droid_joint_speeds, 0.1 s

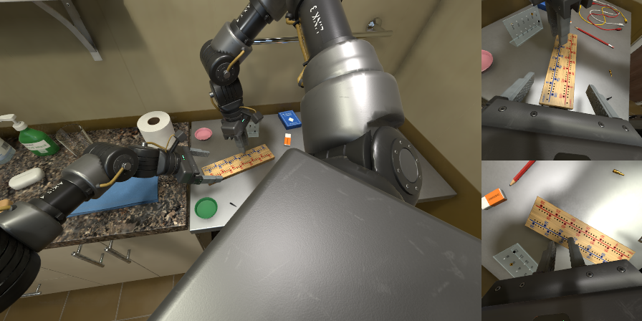R joints -52 136 17 119 -51 16 132, 370 -442 60, -25 -6 -97, -26 97 0, 24. L joints 75 -19 -97 58 -37 24 -124, 405 -316 51, -37 -73 -57, -89 45 0, 101. Torso joints 727. Camera 96 -61 566, 38 -50 -78, -80 -60 0

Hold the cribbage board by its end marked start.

[-0.02, 0.01, 0.01, -0.01, 0.01, -0.01, 0.00, 0.78, 0.00, 0.00, 0.00, -0.02, 0.00, 0.01, 0.00, 0.08, 0.000]
